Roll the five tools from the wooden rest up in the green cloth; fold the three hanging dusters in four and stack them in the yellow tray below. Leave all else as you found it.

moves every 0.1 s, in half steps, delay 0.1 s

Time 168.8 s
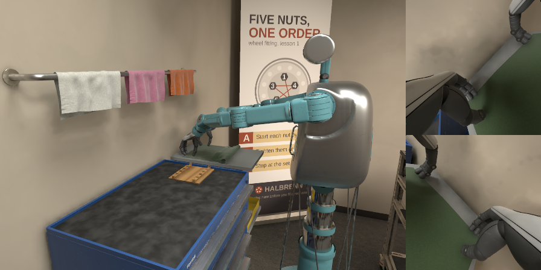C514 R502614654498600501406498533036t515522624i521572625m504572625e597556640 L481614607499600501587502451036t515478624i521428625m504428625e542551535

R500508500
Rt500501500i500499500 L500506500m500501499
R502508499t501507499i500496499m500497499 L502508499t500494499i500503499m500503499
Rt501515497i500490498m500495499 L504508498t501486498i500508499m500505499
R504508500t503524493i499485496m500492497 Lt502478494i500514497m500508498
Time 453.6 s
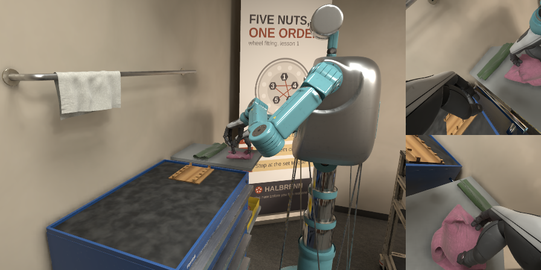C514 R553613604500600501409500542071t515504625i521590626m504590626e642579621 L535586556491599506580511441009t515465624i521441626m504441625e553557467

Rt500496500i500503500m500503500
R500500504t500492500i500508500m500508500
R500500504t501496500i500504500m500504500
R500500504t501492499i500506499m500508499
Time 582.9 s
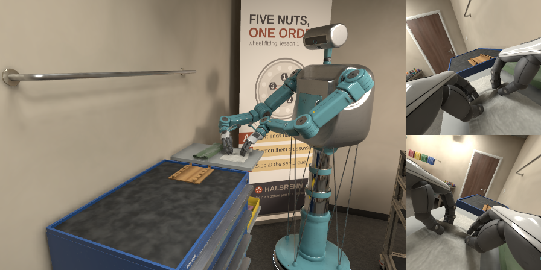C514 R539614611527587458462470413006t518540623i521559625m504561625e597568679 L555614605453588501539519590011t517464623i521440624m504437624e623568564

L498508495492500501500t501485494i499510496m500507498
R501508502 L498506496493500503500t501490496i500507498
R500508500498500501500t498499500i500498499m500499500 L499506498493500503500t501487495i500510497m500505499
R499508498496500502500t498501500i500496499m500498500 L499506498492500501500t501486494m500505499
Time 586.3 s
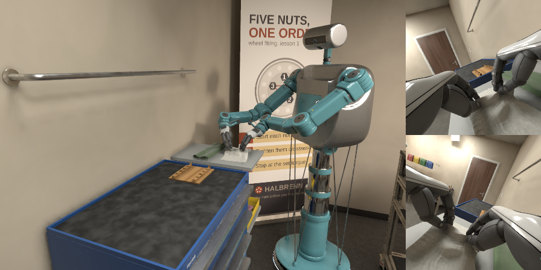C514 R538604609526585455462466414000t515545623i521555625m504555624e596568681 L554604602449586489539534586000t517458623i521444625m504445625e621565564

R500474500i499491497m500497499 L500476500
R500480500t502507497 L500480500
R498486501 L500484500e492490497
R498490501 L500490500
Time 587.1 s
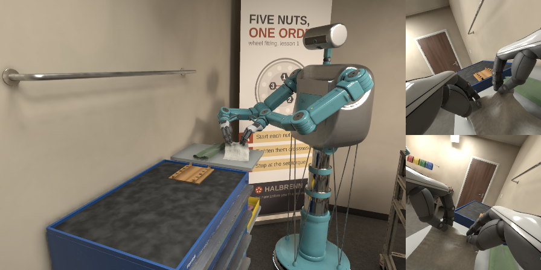C514 R538598609526585455462466414000t514545623i521555626m504554624e596568682 L554598602449586489539534586000t517458623i522444625m504445625e619563563

R500498500 L500498500
R500494500502500499500 L500494500
R500488500 L502488499
R500482500502500499500 L502482499502500499500
R500478500504500498500 L499476498
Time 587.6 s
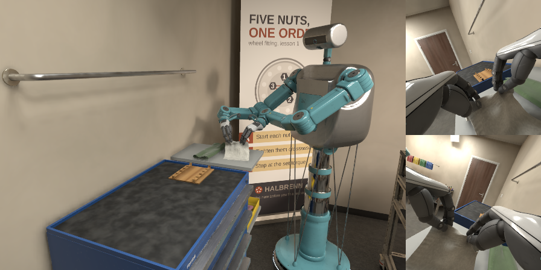C514 R538596609527585455462467414000t514545623i521555626m504554624e596567682 L554596602449586490539533586000t517458623i522444625m504445625e618562563

R498472501 L500472500504500498500
R498468501504500498500 L501468502504500498500e504504498
R500466500504500498500 L502464499504500500500e519524509
R500466500504500498500 L502466499504500500500t500491497i499509497e526530514
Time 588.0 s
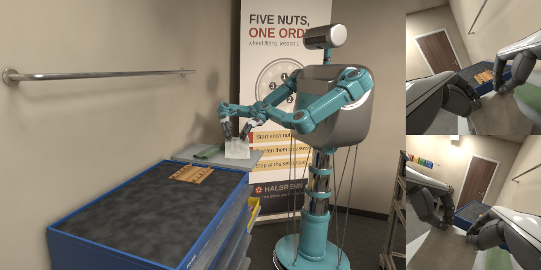C514 R538589609528586458461470413000t515545623i521555626m504554624e594565683 L554589602450586492539530587000t517458623i522444625m504445625e619564563

R500468500504502498500 L502470499t500488495i499510496m501505498e521524517
R498474501 L500476500502500499500t500485494i499512495m501506497e516516515
R498480501502500499500 L500482500t501483492i499514494m501507497e510512513
R497486499t502509497i500490496 L500486500t501480491i498515493e507508510
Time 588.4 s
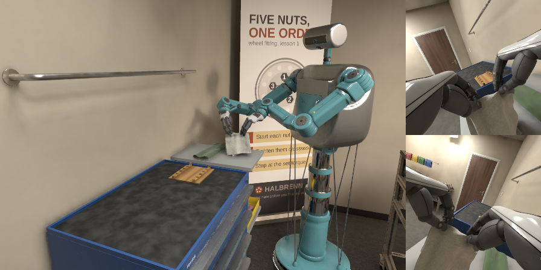C514 R538584609528587459460472413000t515545623i521555626m504554624e592563684 L554584602451587494539528587000t517458623i522445625m504446625e623567566

R499492498502500499500t502508497i500491496 L502492499t501478489i498517492m500508496e505504506
R500496500 Lt500484494i498513495m500506498
Rt502509496i499490496 L500498500502500499500t501483493i500514494m500506497
Rt501508497i498491497 Lt501485494i499513495
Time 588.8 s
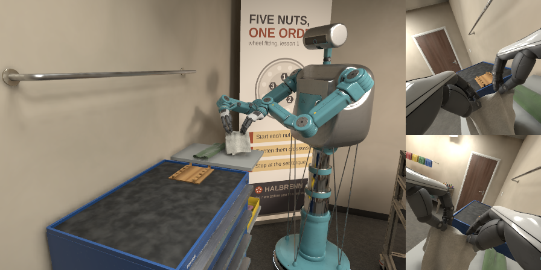C514 R538582609528587460460473412000t515545623i522555625m504555625e592563684 L554582602451587494539528588000t517458623i521444625m504446625e624568567

Lt500492497i500509497m500504498
R500500500
hold
hold
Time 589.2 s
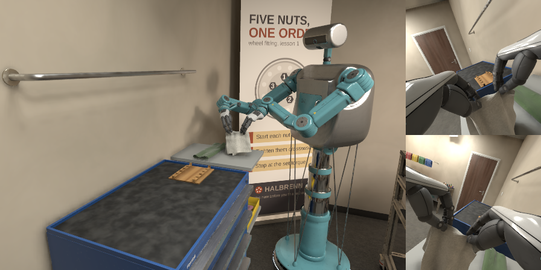C514 R538582609528587460460473412000t514545623i521555626m504554624e592563684 L554582602451587495539528588000t517459623i522445625m504446625e624568567

Li499508497
hold
hold
hold
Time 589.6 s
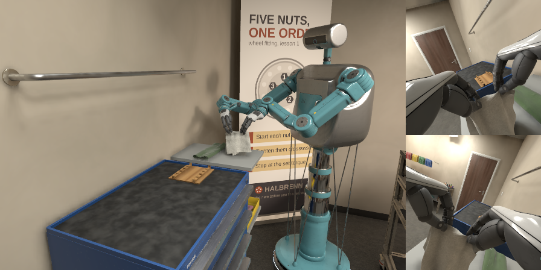C514 R538582609528587460460473412000t514545623i521555626m504554624e592563684 L554582602451587495539528588000t517459623i521445625m504446625e624568567

hold
hold
hold
hold
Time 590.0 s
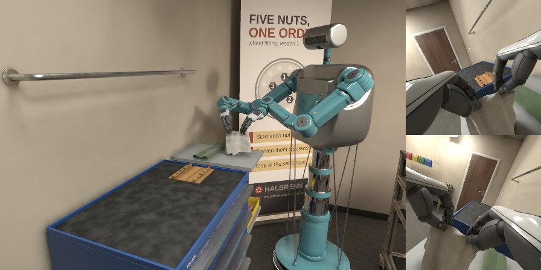C514 R538582609528587460460473412000t514545623i521555626m504554624e592563684 L554582602451587495539528588000t517459623i521445625m504446625e624568567

hold
hold
hold
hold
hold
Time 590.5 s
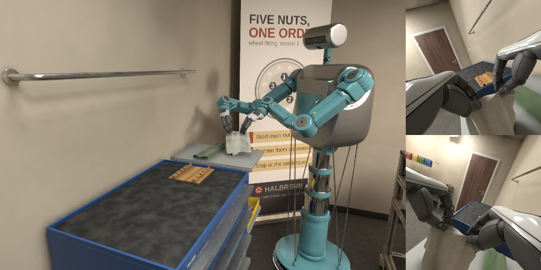C514 R538582609528587460460473412000t514545623i521555626m504554624e592563684 L554582602451587495539528588000t517459623i521445625m504446625e624568567

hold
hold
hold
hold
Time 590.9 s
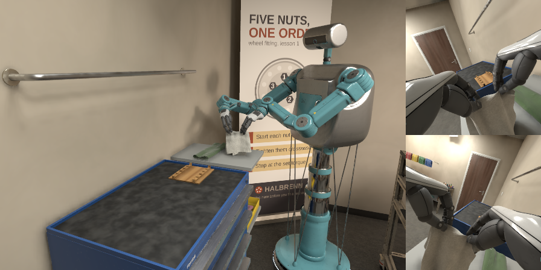C514 R538582609528587460460473412000t514545623i521555626m504554624e592563684 L554582602451587495539528588000t517459623i521445625m504446625e624568567

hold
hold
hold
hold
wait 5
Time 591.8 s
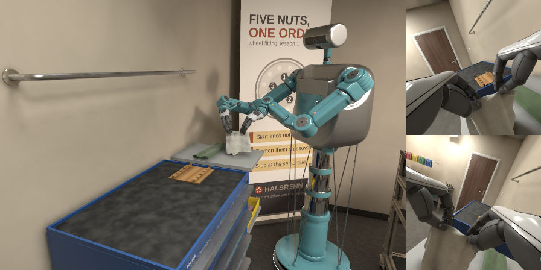C514 R538582609528587460460473412000t514545623i521555626m504554624e592563684 L554582602451587495539528588000t517459623i521445625m504446625e624568567

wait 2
R502498499 L503500497
R504498498500504500500 L505498496500504500500
R509498496500508500500 L507498492500508500500e498502477
R513498494502510499500 L510498489500510500500e498500466
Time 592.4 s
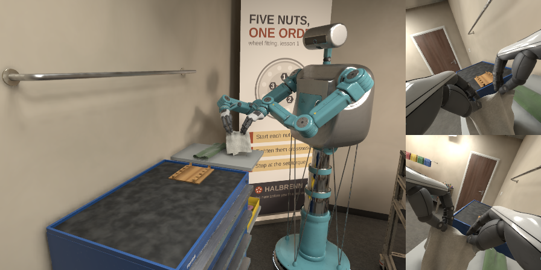C514 R539582608527587459458473414000t514545623i521555626m504554624e593564684 L555582601451587496542528586000t517459623i521445625m504446625e624568564

R516498493502512499500 L512496483502512499500e507506462
R521496493502516499500 L514494478502516499500e515514460
R526494490502520499500 L518494477502520499500
R527494488502522499500t502510496i500490496 L520494476501522497500
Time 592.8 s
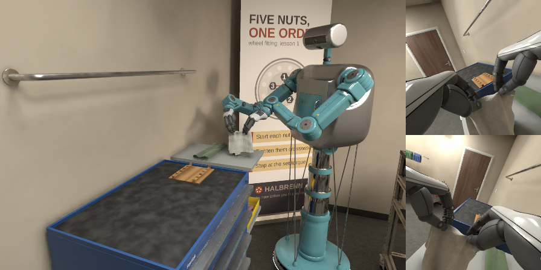C514 R543581607523588458448475419000t515544623i521555626m504554624e597568688 L558581597451587503552527581000t517459623i521445625m504446625e626570555

R527494488502522499500t502512495i500488495m501496498 L521496473501522497500
R530496489500522500500t502515494i499487495m501495498 L519496474502522499500
R530496489500522500500t502517492i498485493m500494497 L519496474502522499500
R530496489501522497500t503520491i498484493m500494497 L520496476501522497500
